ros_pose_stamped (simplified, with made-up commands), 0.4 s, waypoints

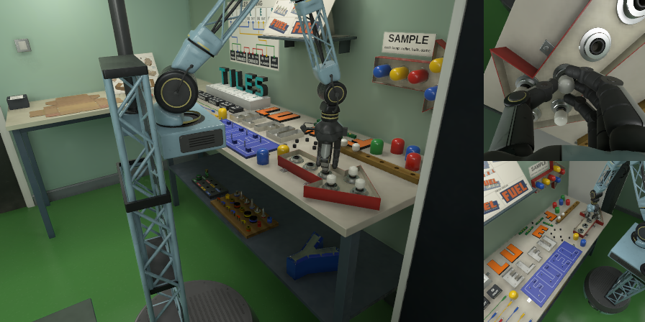R 563 -132 77, 0 1 -100, 70 71 0, 25, tips 0 -22 175, 30 10 174, 0 27 179, -30 10 174. Camera -162 -1074 630, 34 84 -42, 92 -39 -4
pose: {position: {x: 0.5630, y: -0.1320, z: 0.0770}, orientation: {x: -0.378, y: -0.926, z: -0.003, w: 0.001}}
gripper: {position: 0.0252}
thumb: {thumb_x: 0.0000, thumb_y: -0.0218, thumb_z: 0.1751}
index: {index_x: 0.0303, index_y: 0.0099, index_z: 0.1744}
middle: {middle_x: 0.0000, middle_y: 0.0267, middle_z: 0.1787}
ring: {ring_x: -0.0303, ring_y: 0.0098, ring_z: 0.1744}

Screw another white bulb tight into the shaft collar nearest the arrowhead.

pose: {position: {x: 0.5646, y: -0.1303, z: 0.0779}, orientation: {x: -0.730, y: -0.683, z: 0.001, w: 0.000}}
gripper: {position: 0.0102}
thumb: {thumb_x: 0.0000, thumb_y: -0.0044, thumb_z: 0.1682}
index: {index_x: 0.0303, index_y: 0.0102, index_z: 0.1744}
middle: {middle_x: 0.0000, middle_y: 0.0071, middle_z: 0.1727}
ring: {ring_x: -0.0303, ring_y: 0.0101, ring_z: 0.1744}
